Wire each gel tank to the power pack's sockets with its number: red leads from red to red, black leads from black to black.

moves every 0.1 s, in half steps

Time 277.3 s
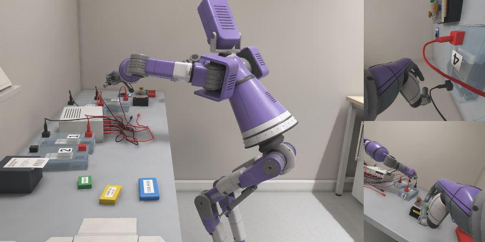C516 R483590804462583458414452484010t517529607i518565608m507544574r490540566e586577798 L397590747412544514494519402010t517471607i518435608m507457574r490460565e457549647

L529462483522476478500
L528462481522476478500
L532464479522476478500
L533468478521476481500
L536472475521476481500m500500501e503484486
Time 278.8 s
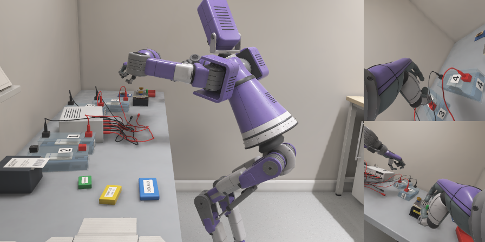C516 R483590803462583458414452484010t517529607i518565608m507544574r490540566e586578798 L428581726448585505573547450010t517471607i518435608m507457574r490460566e457547636

L532528476520476479500
L530532477520476479500
L528534477522476478500
L526538478522476478500e499520491
L525538480520476479500
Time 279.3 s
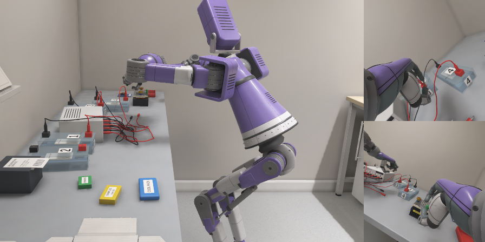C516 R483590803462583458414452484010t517529607i518565608m507544574r490540566e586578798 L436588721462592512588539473010t517471607i518435608m507457574r490460566e457553634

L525542480520476479500
L524544482522476478500
L519544482522476478500
L519544485522476478500
L518548488522476478500
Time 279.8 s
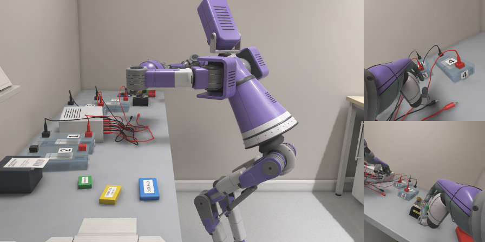C516 R483590803462583458414452484010t517529607i518565608m507544574r490540566e586578798 L443601716478594525598522503010t517471607i518435608m507457574r490460566e457562632

L517548489520478479500e504528492
L515554490520476479500
L516556494520478479500
L511554502514484486500
L506544508509490492500
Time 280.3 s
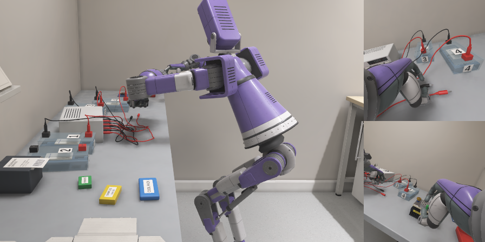C516 R483590803462583459414452484010t517529607i518565608m507544574r490540566e586578798 L447614714489592538597502524010t517471607i518435608m507457574r490460566e458571630

L503526508
L502510503
L500500500500500500500
hold
hold
hold
